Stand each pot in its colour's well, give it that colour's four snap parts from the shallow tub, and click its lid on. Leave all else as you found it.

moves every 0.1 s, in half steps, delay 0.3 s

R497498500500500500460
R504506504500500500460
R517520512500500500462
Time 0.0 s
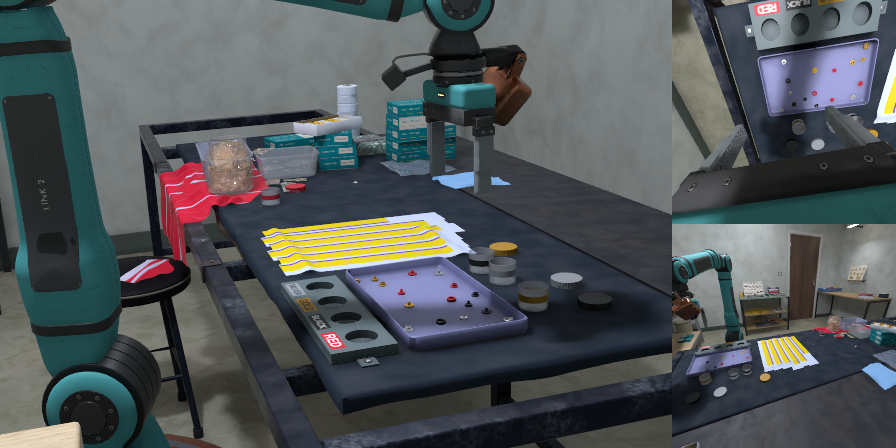C516 R538567524500600500463500593110

R536540521500502500500
R553558529500504500500
R566572537500506500500
R571580542500506500500
R574584542501506499500
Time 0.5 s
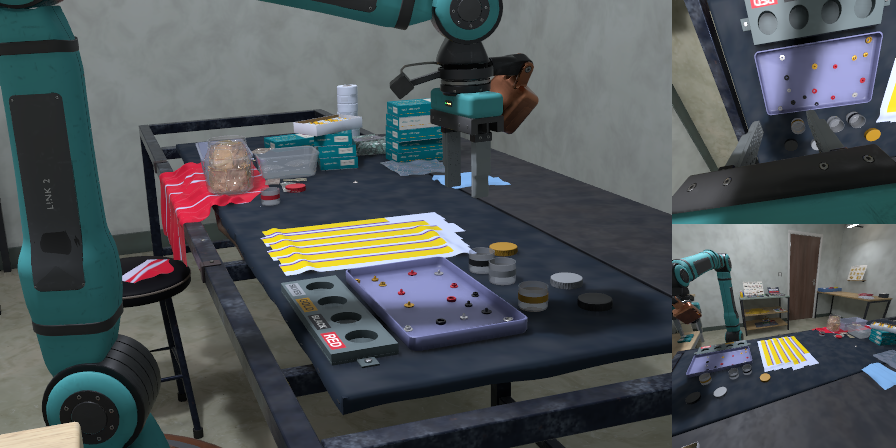C516 R543573527500600500464500593062

R574586542501506499500
R571586540500506497500
R567586538499506499500
R553578532500506500500
R536566523
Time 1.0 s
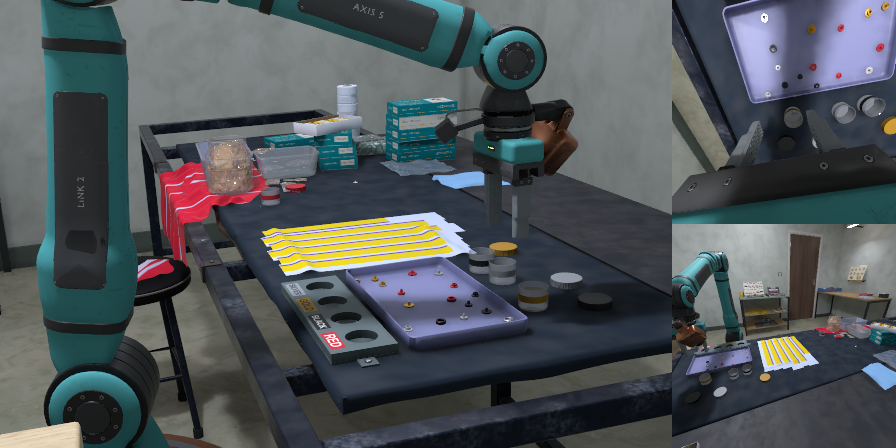C516 R558591536500600500468500595062

R518546513501504499500
R507522507
hold
hold
hold
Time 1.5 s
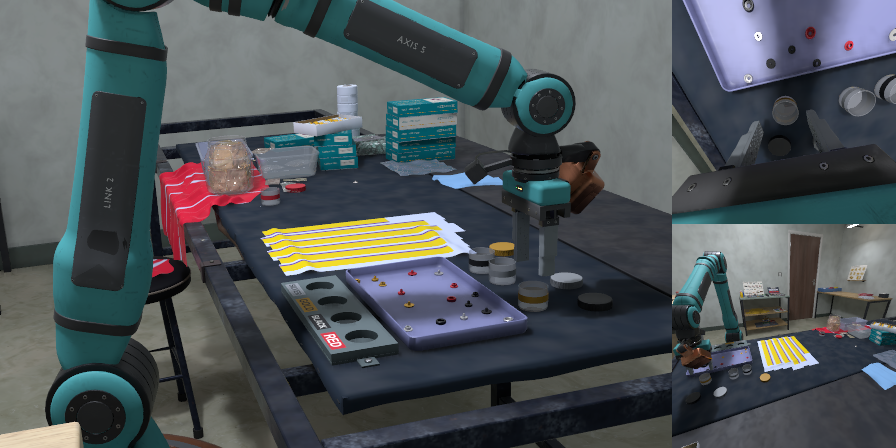C516 R566604541500600500471500596062

hold
hold
R497496500
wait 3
R496508501
R496520501
R496534501
R496540501
R496536501
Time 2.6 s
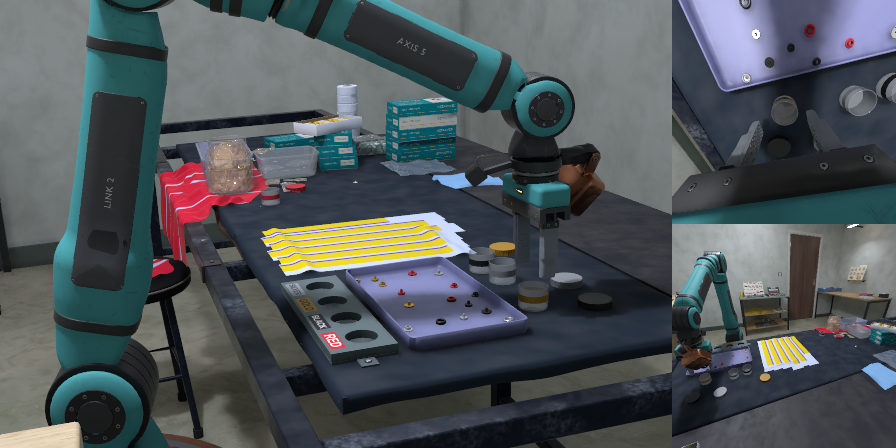C516 R566605541500600500471500596062

R496528501
hold
R497506500
hold
hold
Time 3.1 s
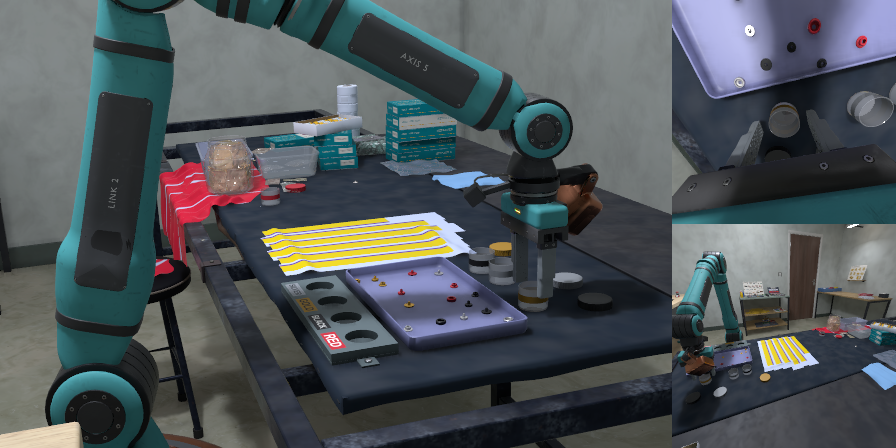C516 R566612541500600500471500596062

hold
R499498501500500500475
hold
hold
hold
hold
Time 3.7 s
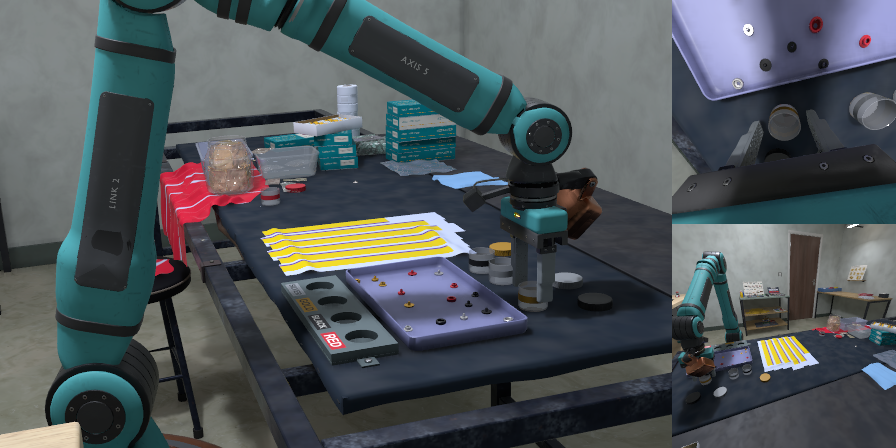C516 R566613541500600500471500596043

hold
R497472500
R492446500
R467418501
R438408504
R402420508
R375442509
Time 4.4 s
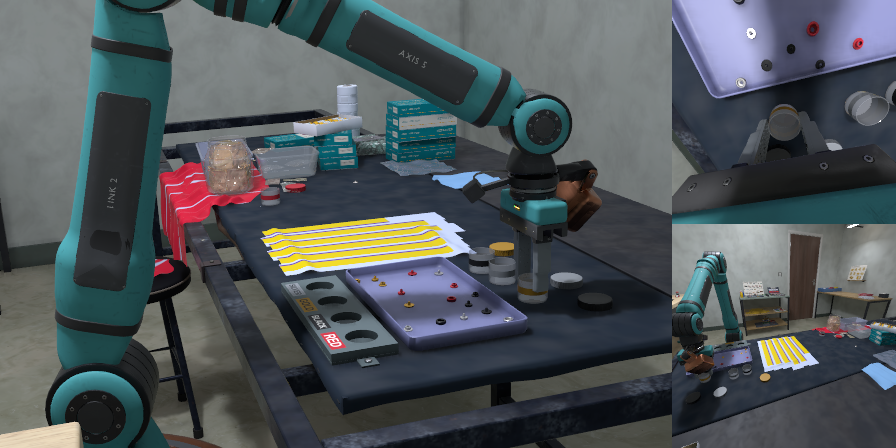C516 R564606541500600500471500596041

R361470509
R356486509
R353496508
R351498510
R351498510
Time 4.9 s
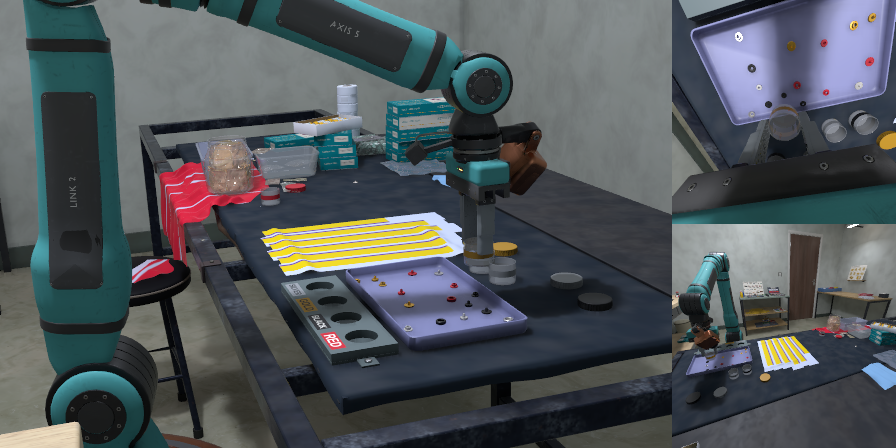C516 R540595542500600500471500596041

R353498508
R354502510
R361510509
R387520506
R421528504
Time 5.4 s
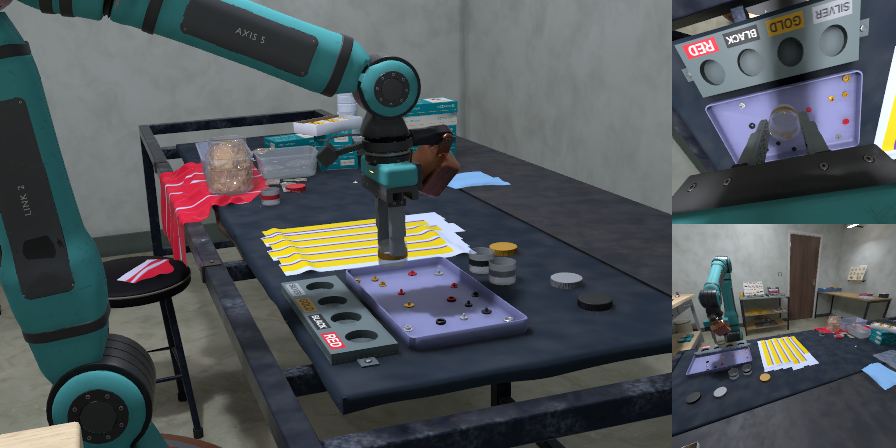C516 R510595544500600500471500596041

R458522502
R482512501
hold
hold
hold
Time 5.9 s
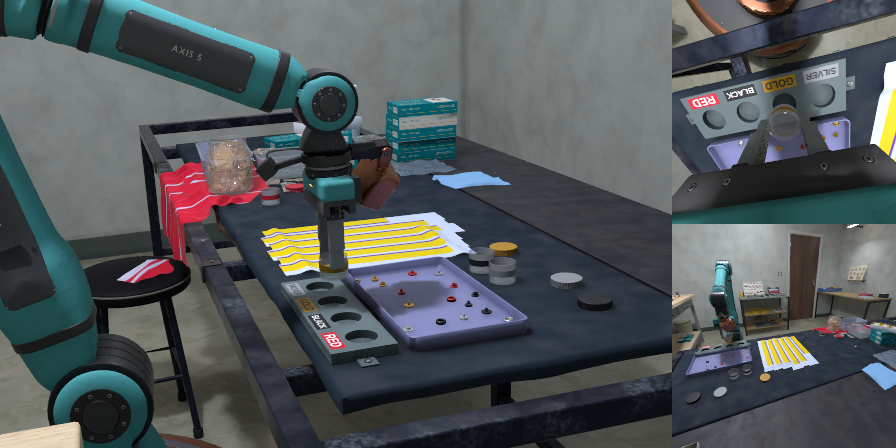C516 R494600545500600500471500596041

R497514500
R496530499
R494542500
R496538499
R496526499
hold
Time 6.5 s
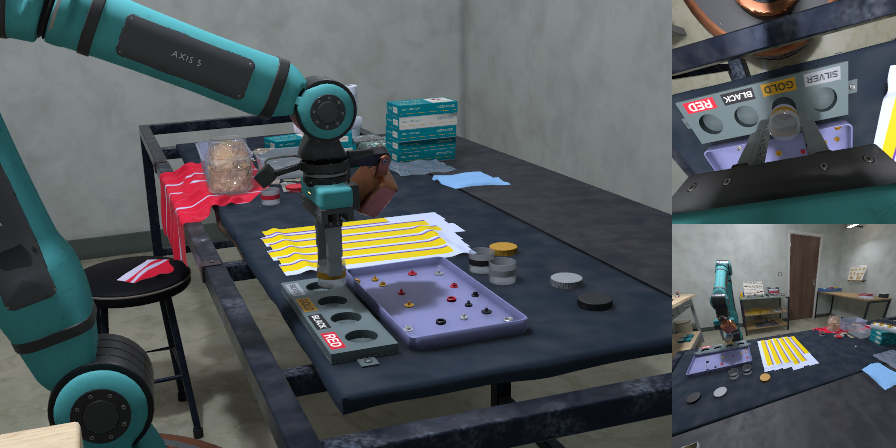C516 R493604545500600500471500596041

hold
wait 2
R497500500
R497502500
R497506500
R499510499
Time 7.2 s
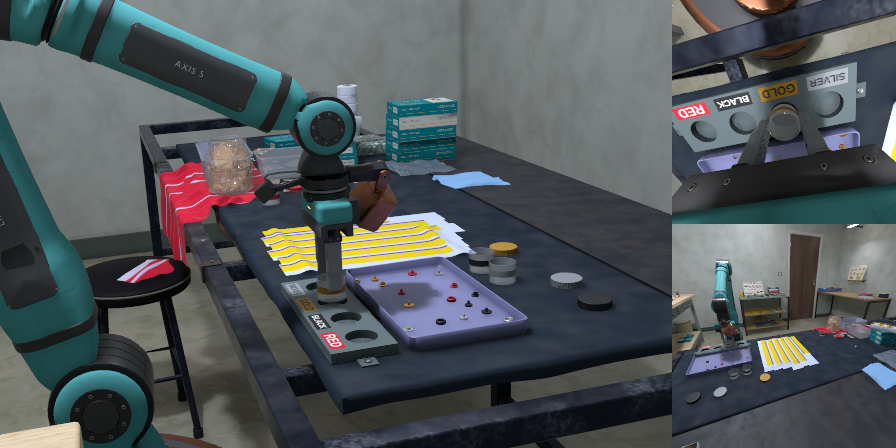C516 R493607545500600500471500596041

R500512500
R500512500
R500512500
R499512499
R497514500
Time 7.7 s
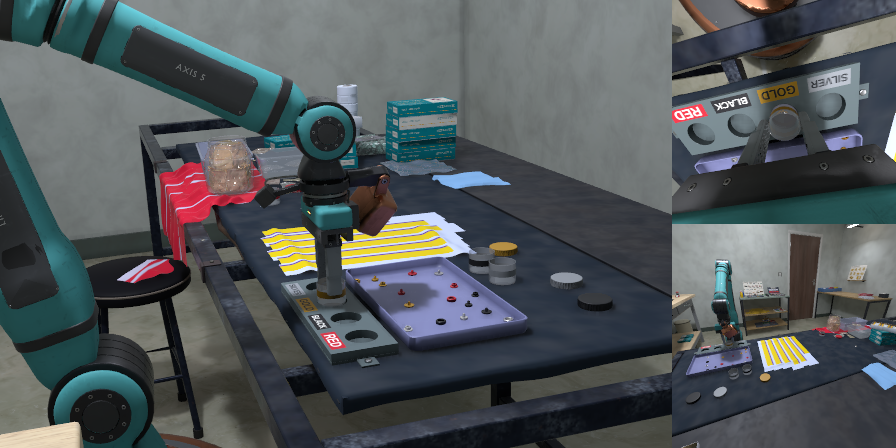C516 R493610545500600500471500596041

R497514500
R497510500
R499498499
hold
hold
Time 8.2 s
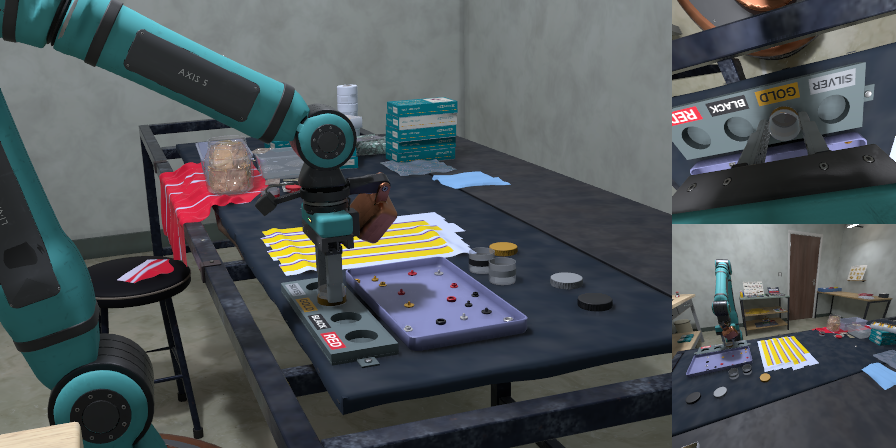C516 R493612545500600500471500596041

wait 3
R499498501500500500521
hold
hold
R499498499
hold
hold
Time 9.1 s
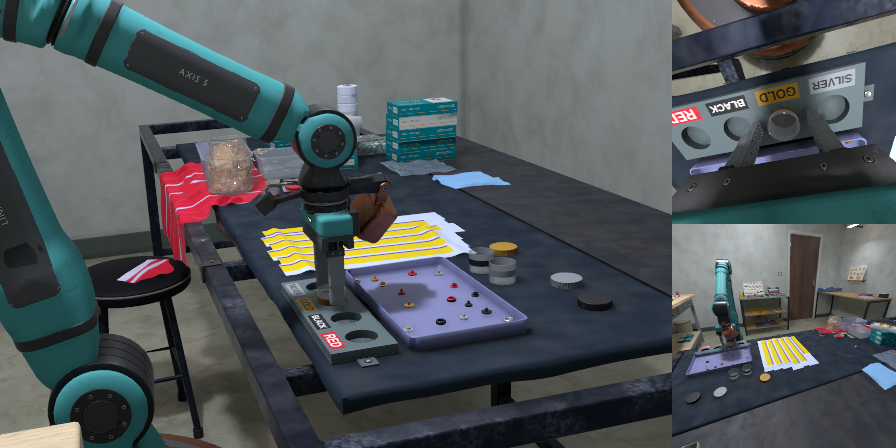C516 R493612545500600500471500596062

hold
R500478500500498500500
R504460504500494500500
R525440517500484500500
R550436532500472500500
R575448547500462500500
R592464558500456500500
R601480564500454500500
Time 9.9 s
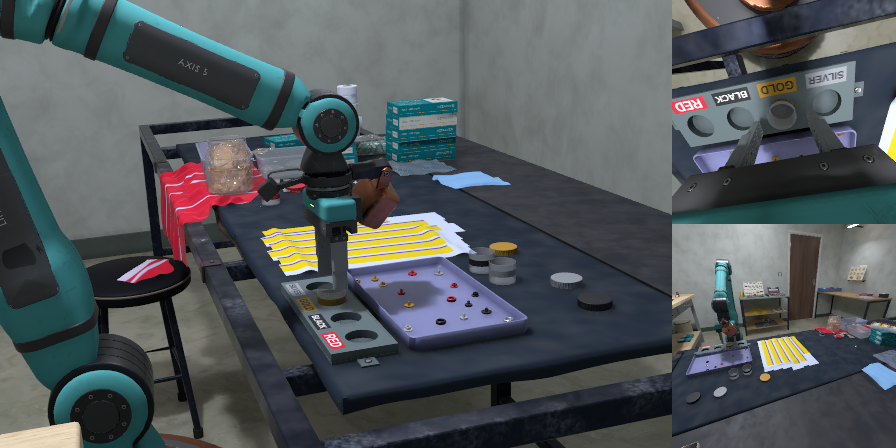C516 R496604547500600500464500593062

R605490566500454500500
R605496566501454499500
R605498566501454499500
R603498567501454499500
R603498567500454500500
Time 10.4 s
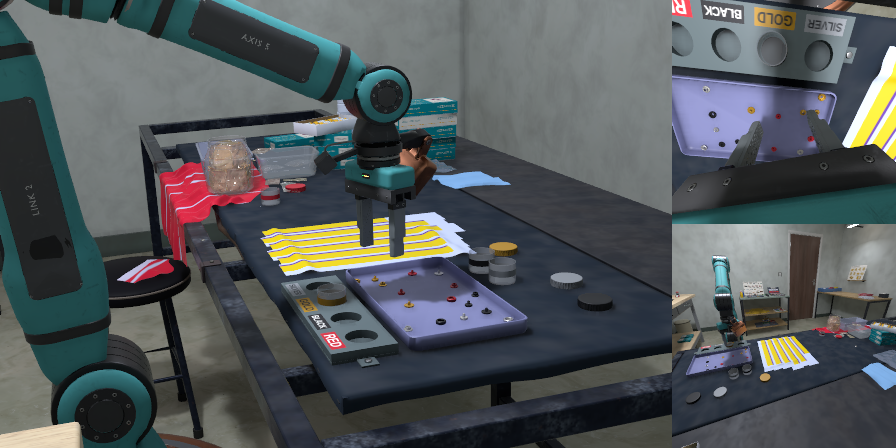C516 R517599560500600500436500577062

R605500566500454500500
R605502566501454499500
R603506564501456499500
R595510561501458499500
R574518548501468499500
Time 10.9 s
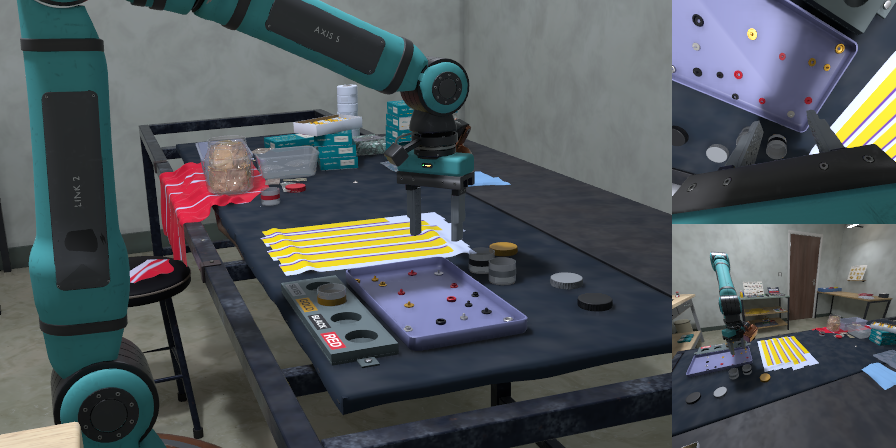C516 R539600574500600499414500551062

R550524532501478499500
R524518516
R508510506
hold
R499498499500500500500
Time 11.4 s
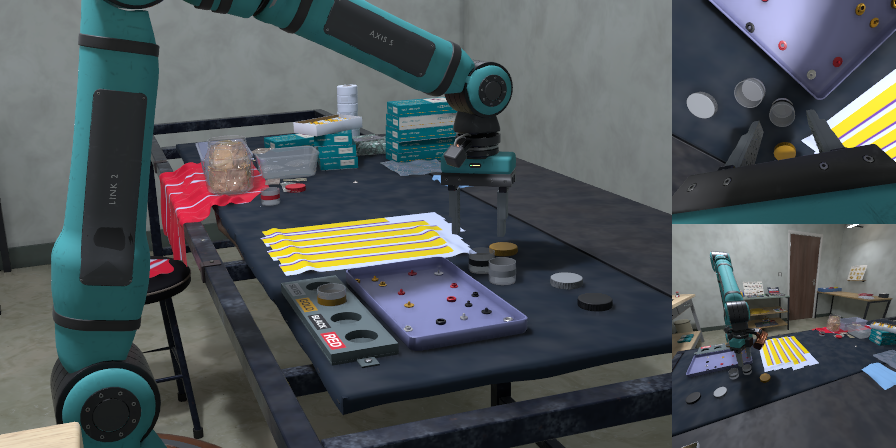C516 R554604584500600500405500532062

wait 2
R499510499
R499522499
R500536500
R500542500
R500540500
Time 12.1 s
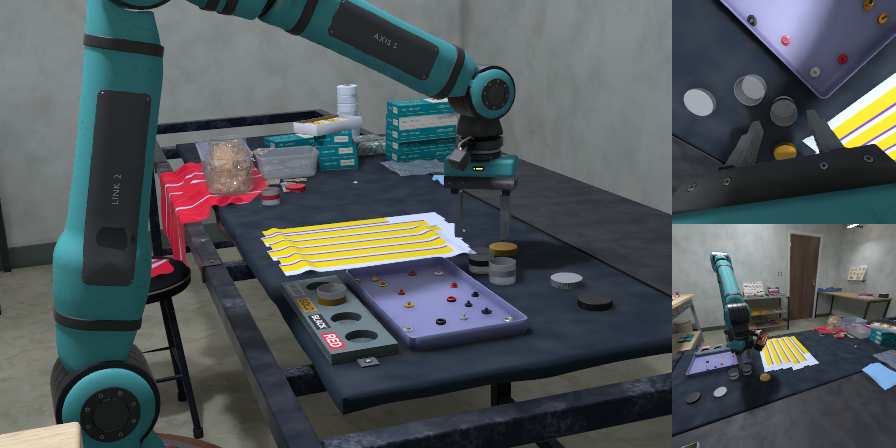C516 R554605584500600500405500531062

R499530499
R497516500
R497506500
hold
hold
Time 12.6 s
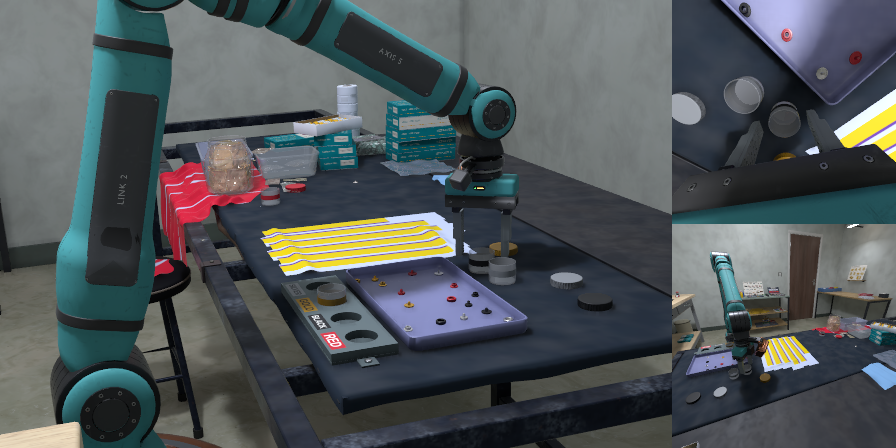C516 R554613584500600500405500531062

hold
R499498499500500500475
hold
hold
hold
hold
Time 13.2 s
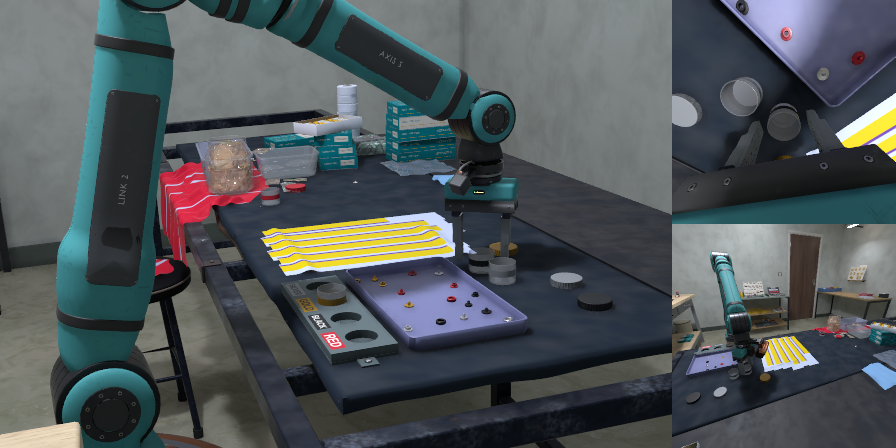C516 R554613584500600500405500531048

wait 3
R499474499
R493448496500504500500
R478418480500516500500
R456406460500528500500
R432418432500538500500
R413440415500542500500
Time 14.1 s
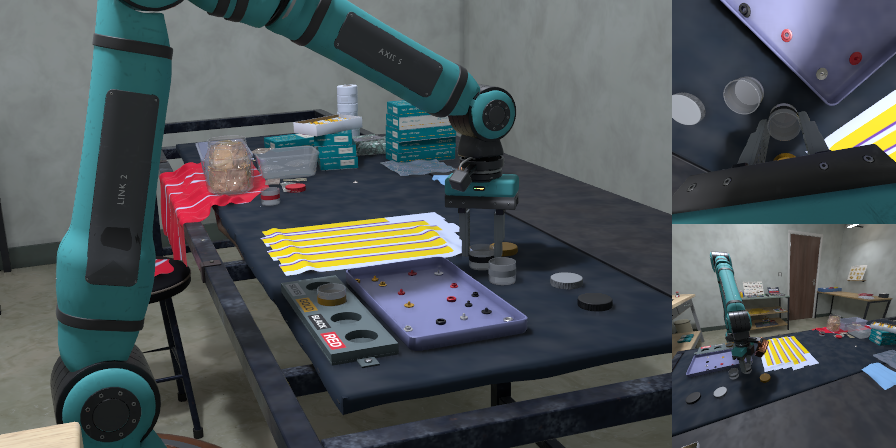C516 R554609583500600500405500532041

R401468403500546500500
R397486399500546500500
R396496398499546501500
R393498398499546501500
R393498398497546500500
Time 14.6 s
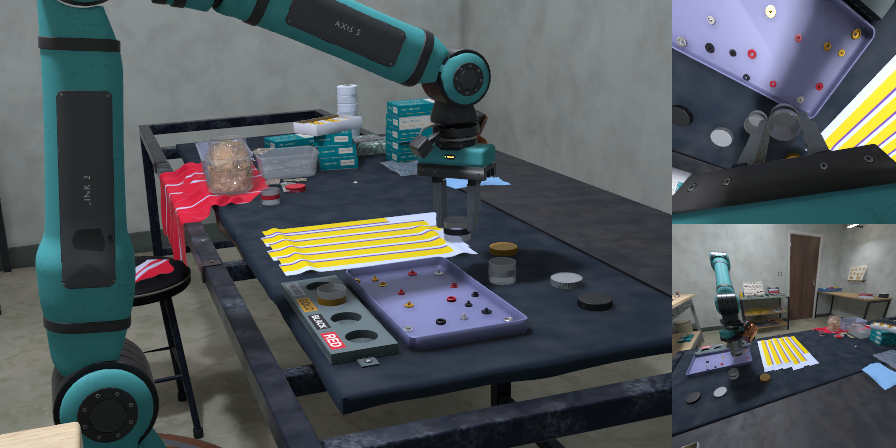C516 R539596568500600501418500557041

R393498398497546500500
R395502396497546500500
R396508398500546500500
R401526403500546500500
R411544413499542501500
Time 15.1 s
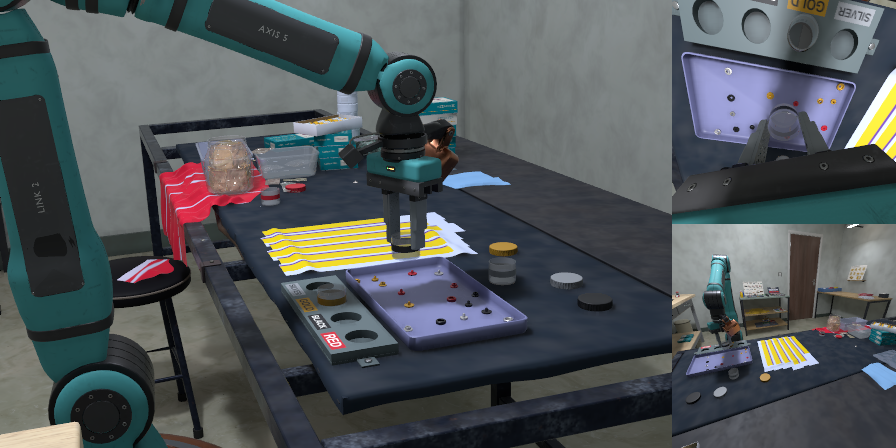C516 R517596547500600500441500581041

R436558439499532501500
R464560465497522500500
R485544484
hold
hold
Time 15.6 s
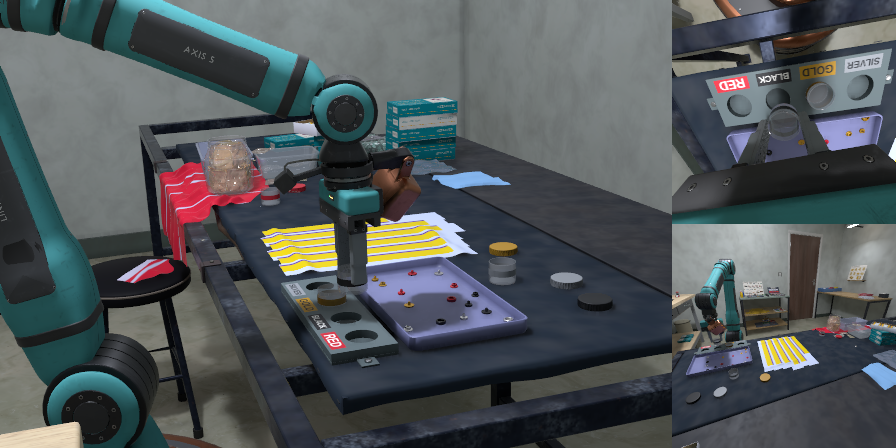C516 R499603529500600501468499595041

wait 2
R499498501
hold
R499502501
R499506499
R499510499
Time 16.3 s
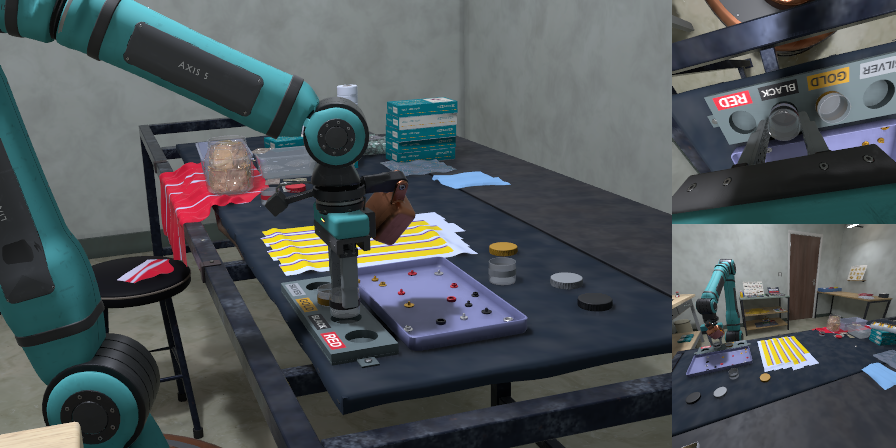C516 R498608528500600500471500596041

R499512499
R499512499
R500514500
R499514501
R499514501
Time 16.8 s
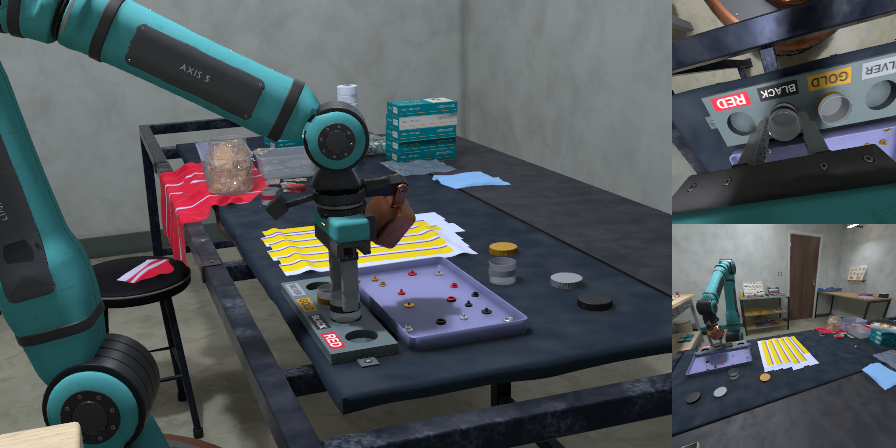C516 R498610528500600500471500596041

R497514500
R499512499
R499508499
R499498499
hold
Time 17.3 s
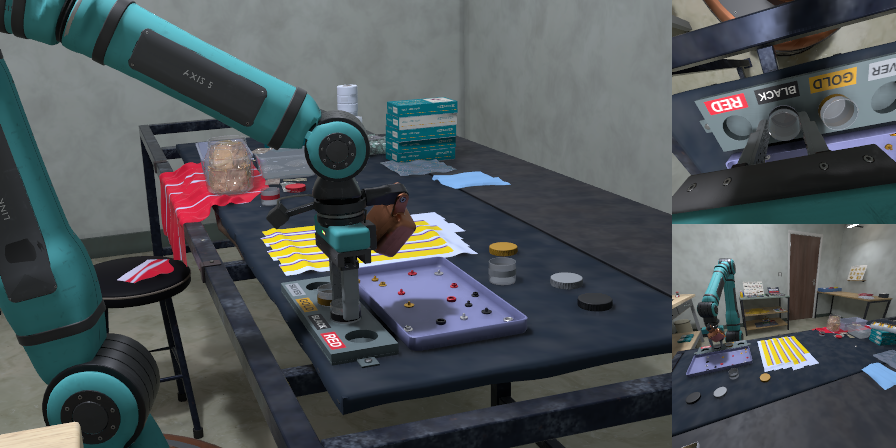C516 R499612528500600500471500596041

hold
hold
hold
hold
R497498500500500500521
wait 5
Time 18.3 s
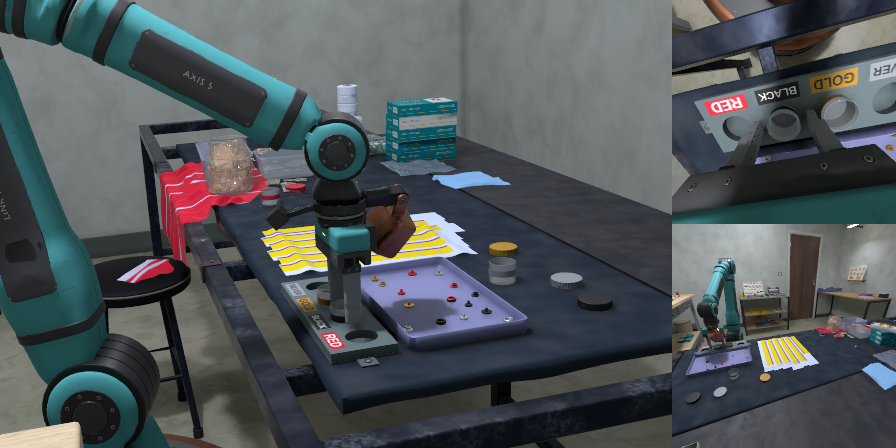C516 R498612528500600500471500596062

R501474501
R508450506
R535432525
R564432544
R594448563
R610466571
R616484577
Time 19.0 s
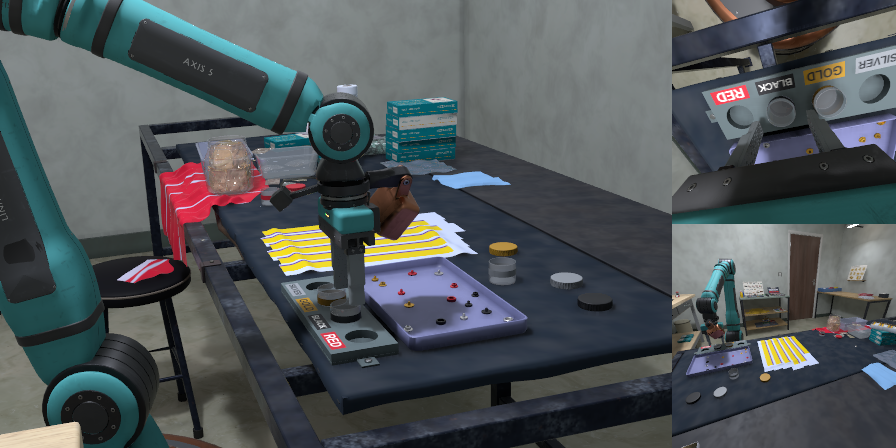C516 R503604531500600500471501596062

R619492580
R619496580
R619498580
R620500579
R619500580
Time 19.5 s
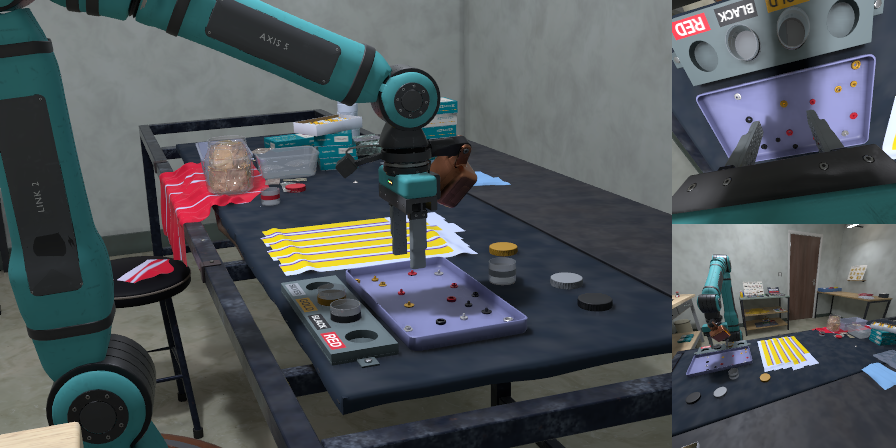C516 R527599547500600499471501596062

R619504580
R612508576
R589520561
R563526542
R533520523
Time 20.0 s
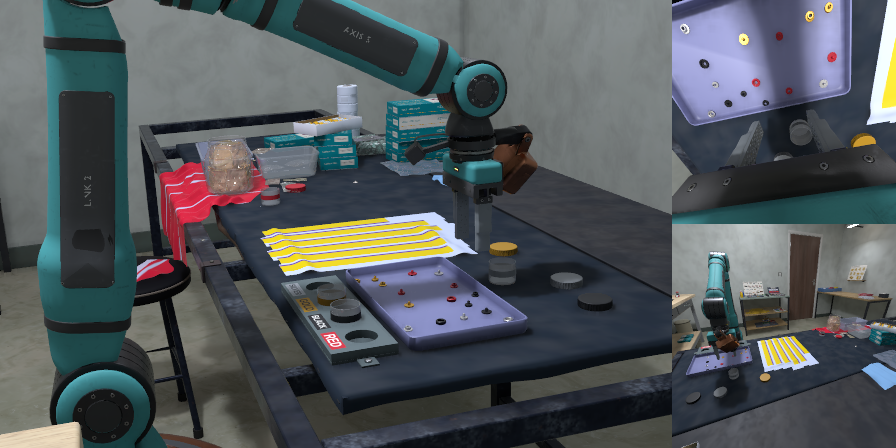C516 R552600564500600499471501596062

hold
R503502503
hold
hold
hold
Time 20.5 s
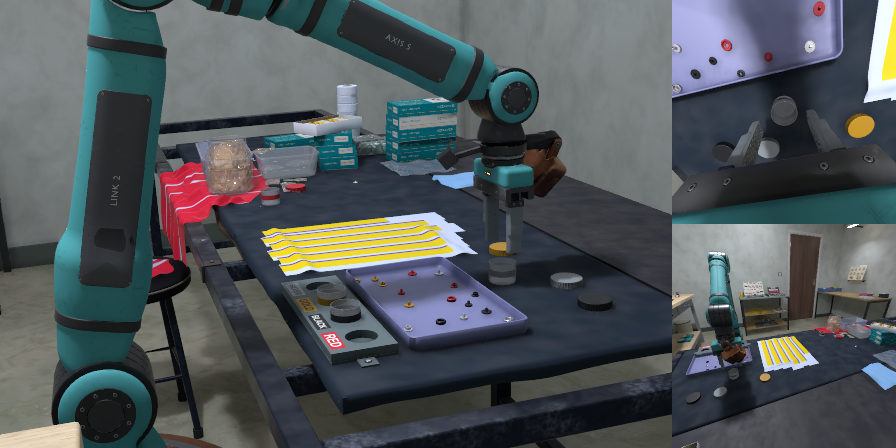C516 R560604570500600500471500596062

R499508499
R499520499
R499536499
R497544500
R497540500
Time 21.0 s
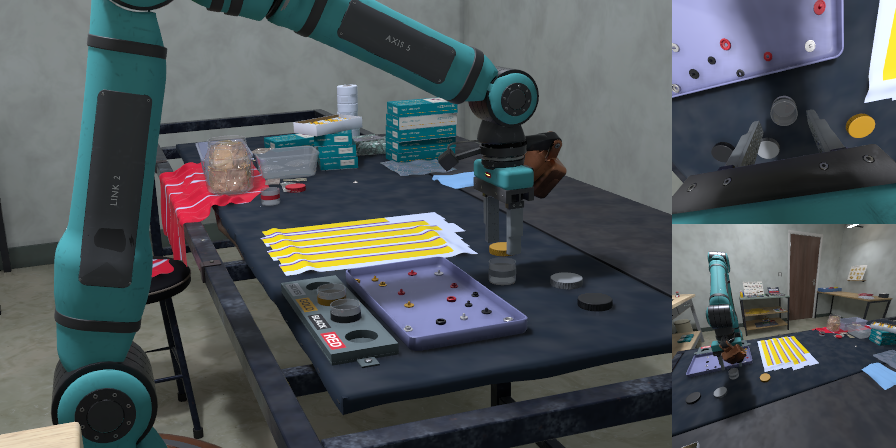C516 R560605570500600500471500596062

R497530500
R499516499
hold
hold
hold
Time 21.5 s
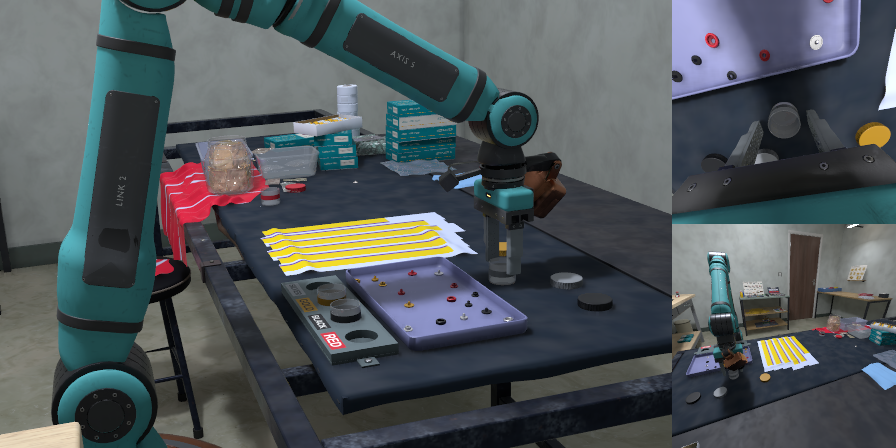C516 R560613570500600500471500596062

R499498501500500500475
hold
hold
hold
hold
hold
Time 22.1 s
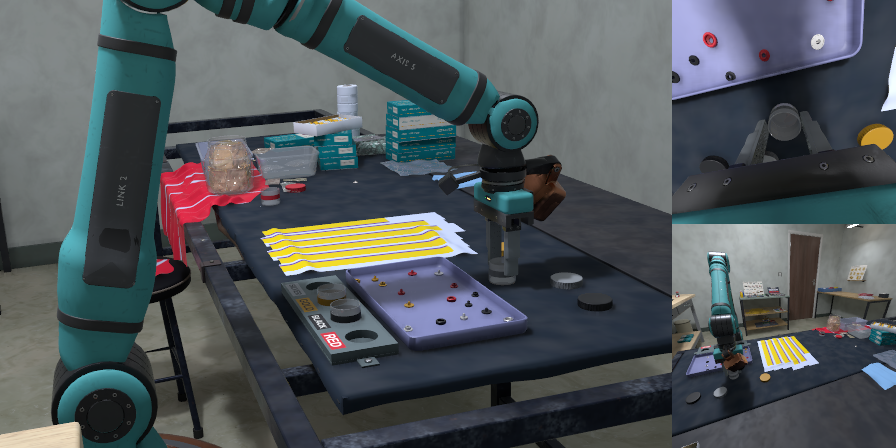C516 R560613570500600500471500596041

R497476500
R493452498
R475422497
R449408493
R417418491
R390438489
R374464488
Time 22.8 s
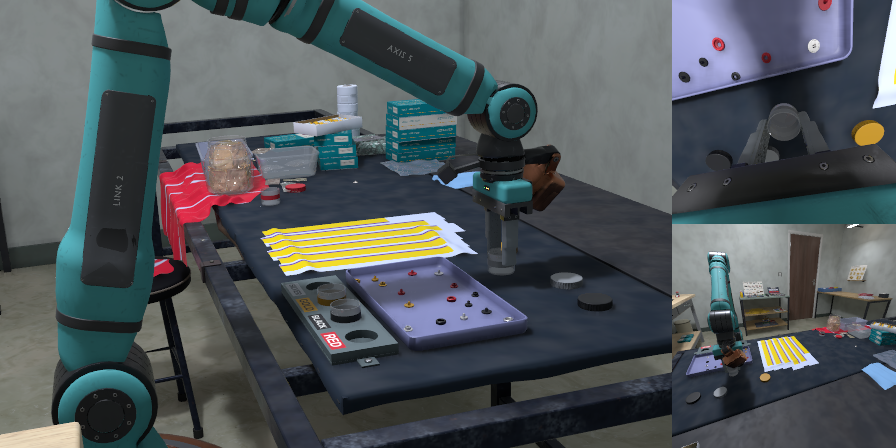C516 R558606569500600500471500596041

R366482485
R363492485
R362496486
R362498486
R363500485
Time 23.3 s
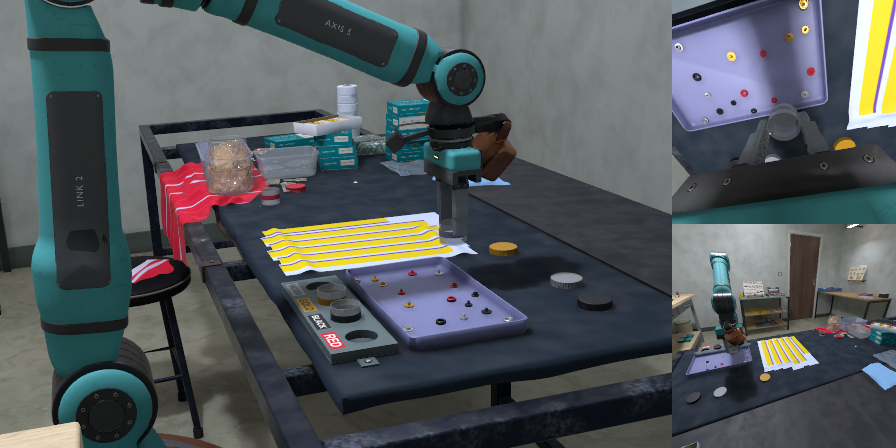C516 R535596567501600500471501596041

R363504485
R364510486
R374528488
R388546488
R422558491
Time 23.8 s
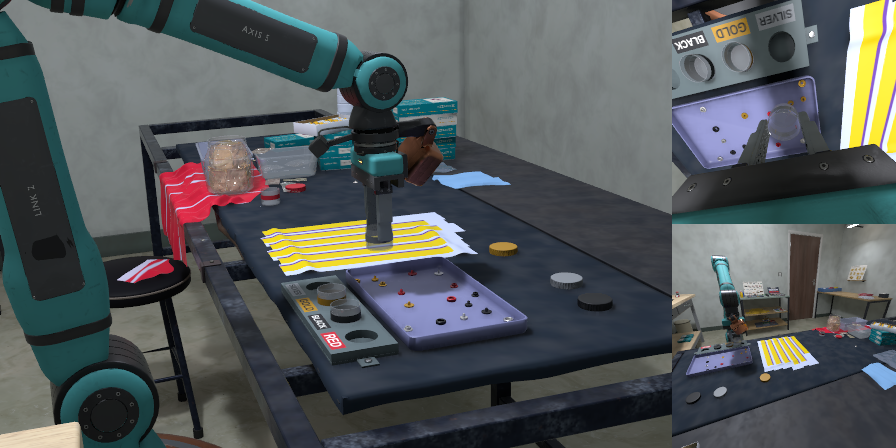C516 R507596563501600500471501596041

R456558495
R483540497
hold
hold
R497500500
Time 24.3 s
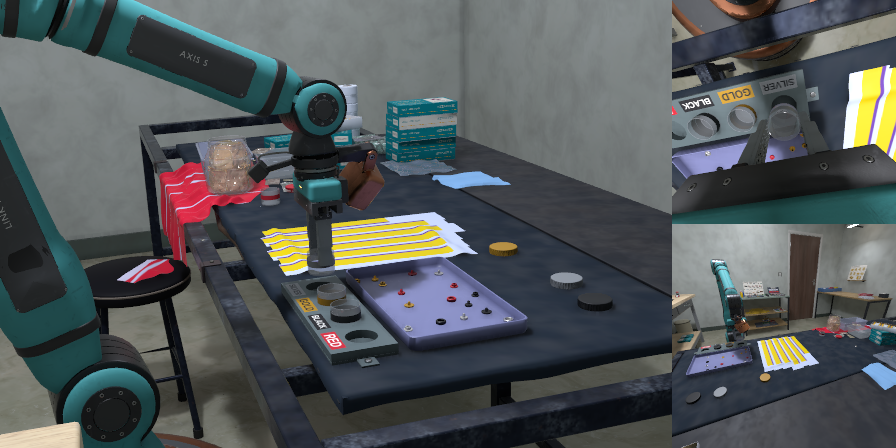C516 R489606561500600500471500596041

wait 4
R500502500
R500506500
R499510499
R499512499
R499512499
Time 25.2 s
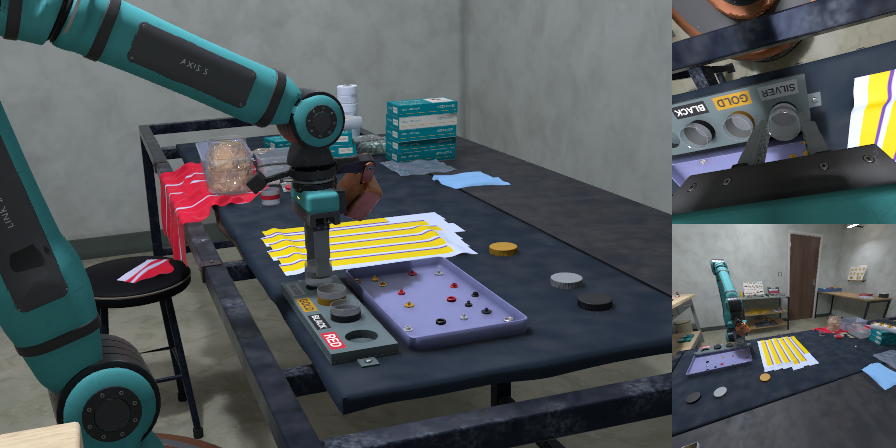C516 R488608561500600500471500596041

R499512499
R497512500
R497512500
R497512500
R500512500
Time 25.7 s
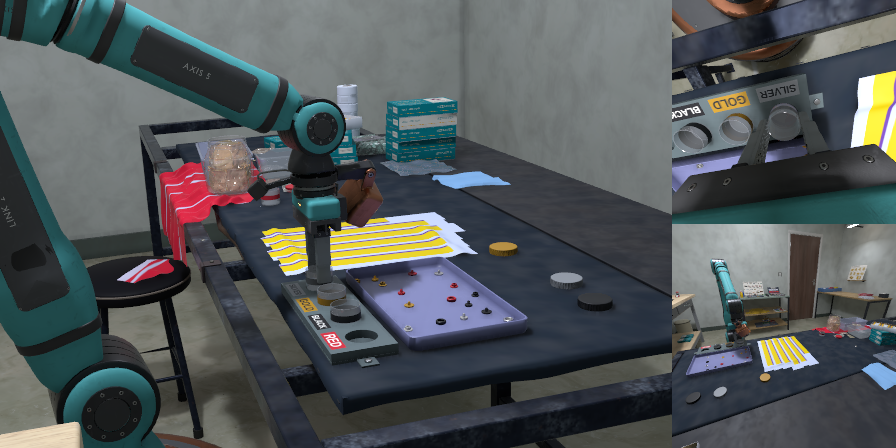C516 R489611561500600500471500596041

hold
R499498499
hold
hold
hold
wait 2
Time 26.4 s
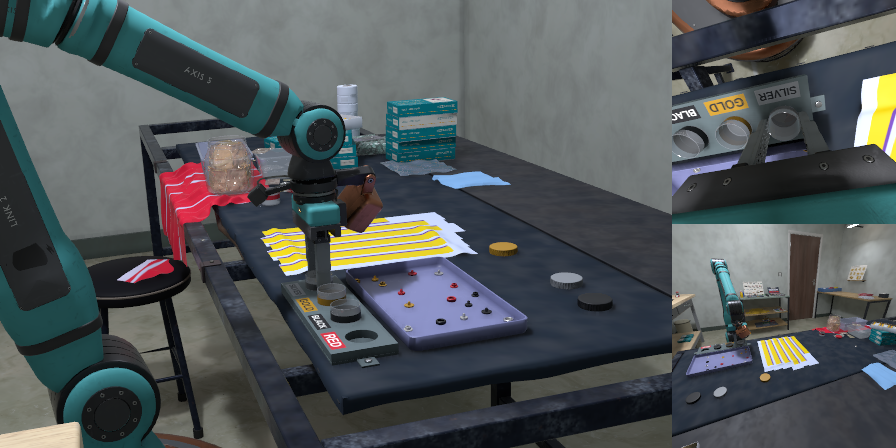C516 R488612561500600500471500596041

R500498500500500500521
hold
hold
hold
hold
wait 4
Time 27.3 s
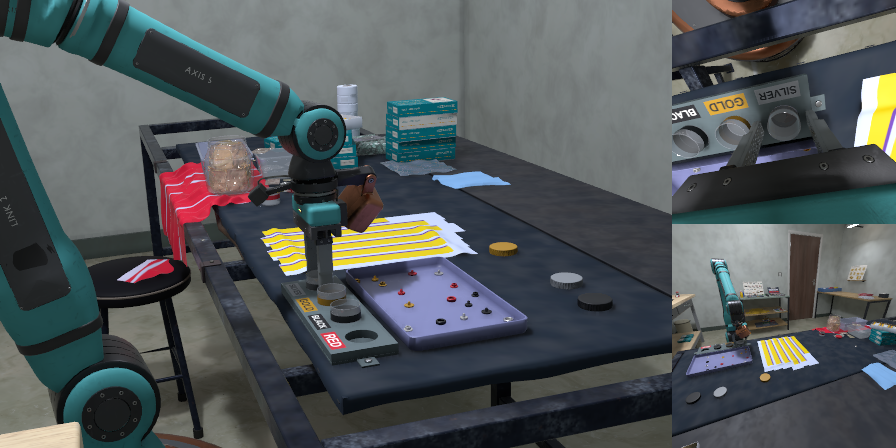C516 R489612561500600500471500596062

hold
R497476500
R497452506500498500500
R494424528500496500500
R489410555500494500500
R486414586500492500500
R482426606500492500500
R482440620501492501500
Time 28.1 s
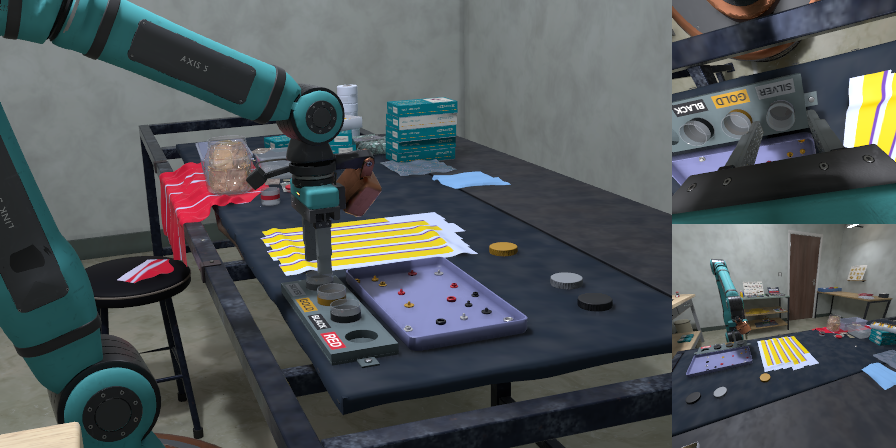C516 R488603565500600500469500595062

R481450627501492501500
R479456631501492501500
R479460634501492501500
R479462634501492501500
R479462634503492500500
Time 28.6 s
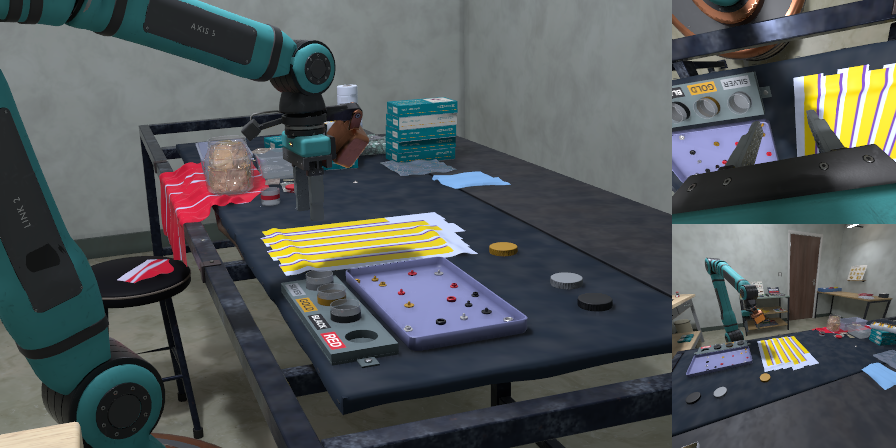C516 R484590589500600499463501593062

R479460634503492500500
R478460633503492500500
R478460633501492501500
R479462631501492501500
R480462633500492500500
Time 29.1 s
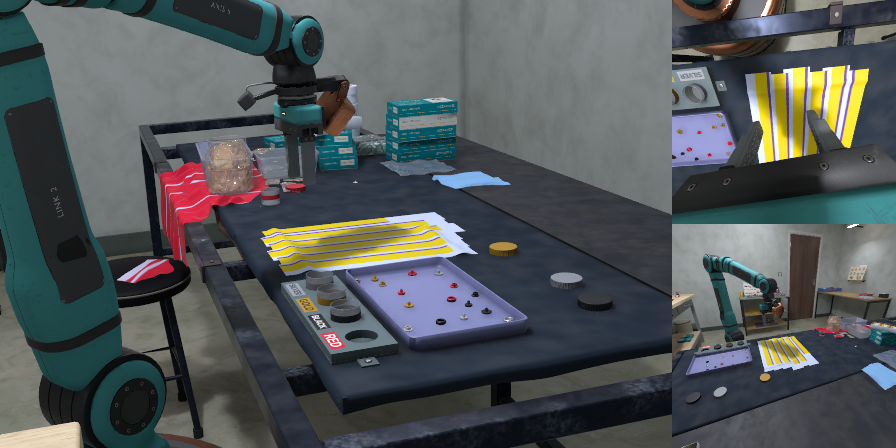C516 R480581617501600500458500591062

R480462633500492500500
R480460633
R479460631501494501500
R479460628501494501500
R479462623501494501500
